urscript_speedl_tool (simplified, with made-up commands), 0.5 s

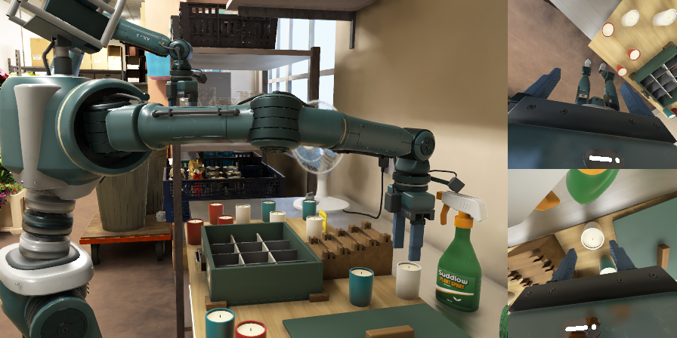R 306 295 822, -1 100 0, 11 0 -99, 61. L -213 75 1297, 0 100 0, 62 0 -79, 110. Base. Camera 407, 0 16 99, 100 -1 0

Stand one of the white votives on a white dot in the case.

right: speedl(in_tool([0.010, 0.004, 0.019, 0.00, 0.00, 0.00]), a=5)
right: rq_move(115)
left: speedl(in_tool([0.000, 0.000, 0.000, 0.00, 0.00, 0.00]), a=5)
left: rq_move(0)
set_base([0.000, 0.000, 0.000])
